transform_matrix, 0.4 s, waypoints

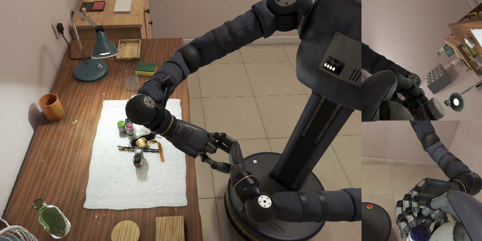R 488 -191 1019, -41 2 -91, -21 97 12, 26, tips 15 26 124, 24 66 125, 6 67 125, -10 43 56, -22 42 51. L 484 -184 1005, 25 -97 1, 97 25 -1, 29, tips 15 -23 124, 21 -67 126, 4 -68 125, -12 -61 122, -28 -64 110. Camera 868 73 1653, -48 -44 -76, -67 74 0
right matrix: -0.888 -0.212 -0.407 0.488 -0.241 0.970 0.021 -0.191 0.391 0.116 -0.913 1.019; gripper: 0.026; thumb: 0.015 0.026 0.124; index: 0.024 0.066 0.125; middle: 0.006 0.067 0.125; ring: -0.010 0.043 0.056; little: -0.022 0.042 0.051
left matrix: -0.007 0.968 0.250 0.484 -0.014 0.250 -0.968 -0.184 -1.000 -0.010 0.012 1.005; gripper: 0.029; thumb: 0.015 -0.023 0.124; index: 0.021 -0.067 0.126; middle: 0.004 -0.068 0.125; ring: -0.012 -0.061 0.122; little: -0.028 -0.064 0.110

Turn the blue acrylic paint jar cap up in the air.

right matrix: -0.888 -0.212 -0.407 0.487 -0.241 0.970 0.021 -0.191 0.391 0.117 -0.913 1.019; gripper: 0.011; thumb: 0.016 0.038 0.121; index: 0.023 0.060 0.124; middle: 0.006 0.062 0.123; ring: -0.010 0.043 0.055
left matrix: -0.007 0.968 0.249 0.484 -0.015 0.249 -0.968 -0.184 -1.000 -0.010 0.013 1.005; gripper: 0.039; thumb: 0.015 -0.019 0.124; index: 0.021 -0.071 0.126; middle: 0.004 -0.072 0.125; ring: -0.012 -0.066 0.122; little: -0.028 -0.068 0.110
